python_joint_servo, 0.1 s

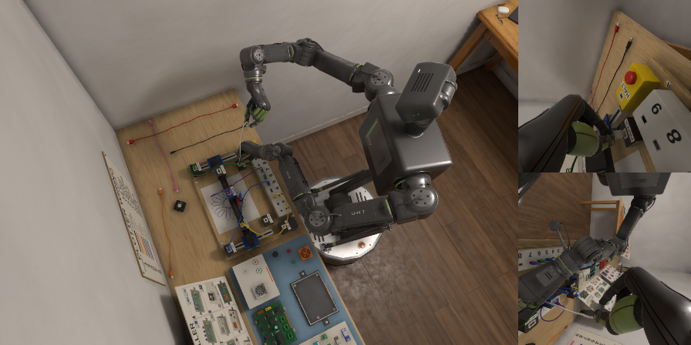R joints 72 49 -45 88 122 -82 -111, 519 -170 321, 57 52 -64, -68 73 -1, 1, tips 17 35 125, 16 58 125, 7 44 65, -10 42 58, -22 41 52. L joints 70 1 -90 80 21 -56 18, 560 -141 75, 60 20 -78, -40 91 -7, 0, tips 15 -39 125, 16 -53 126, 6 -44 65, -10 -42 58, -22 -41 52. Torso joints 460. Base. Camera 627 468 1424, -9 -37 -92, -99 17 3
right.servo_j([1.262, 0.859, -0.782, 1.532, 2.128, -1.426, -1.934])
right.gripper.move(0.001)
right.move_thumb(0.017, 0.035, 0.125)
right.move_index(0.016, 0.058, 0.125)
right.move_middle(0.007, 0.044, 0.065)
right.move_ring(-0.010, 0.042, 0.058)
right.move_little(-0.022, 0.041, 0.052)
left.servo_j([1.222, 0.019, -1.578, 1.391, 0.364, -0.981, 0.321])
left.gripper.move(0.000)
left.move_thumb(0.015, -0.039, 0.125)
left.move_index(0.016, -0.053, 0.126)
left.move_middle(0.006, -0.044, 0.065)
left.move_ring(-0.010, -0.042, 0.058)
left.move_little(-0.022, -0.041, 0.052)
torso.move(0.460)
base.move(0.000, 0.000, 0.000)

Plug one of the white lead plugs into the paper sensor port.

right.servo_j([1.262, 0.859, -0.781, 1.533, 2.128, -1.426, -1.933])
right.gripper.move(0.000)
right.move_thumb(0.017, 0.042, 0.123)
right.move_index(0.017, 0.051, 0.123)
right.move_little(-0.021, 0.041, 0.052)
left.servo_j([1.240, 0.022, -1.581, 1.389, 0.409, -0.970, 0.279])
left.move_thumb(0.016, -0.050, 0.122)
left.move_index(0.018, -0.042, 0.122)
left.move_little(-0.021, -0.041, 0.052)
